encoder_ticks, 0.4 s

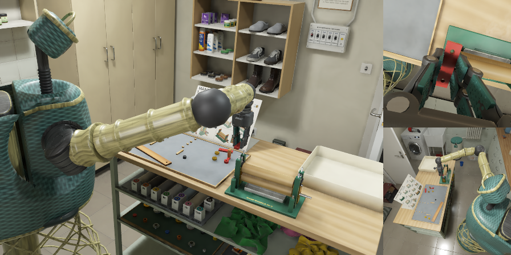R joints 125 41 53 95 -65 -77 15, 788 -242 216, 0 0 -100, 47 -88 0, 21. Torso joints 628. Base. Camera -106 -1324 908, 46 78 -41, 87 -49 4
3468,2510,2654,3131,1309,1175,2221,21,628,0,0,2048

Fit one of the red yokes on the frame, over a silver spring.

3464,2521,2645,3120,1301,1174,2180,12,629,0,0,2048
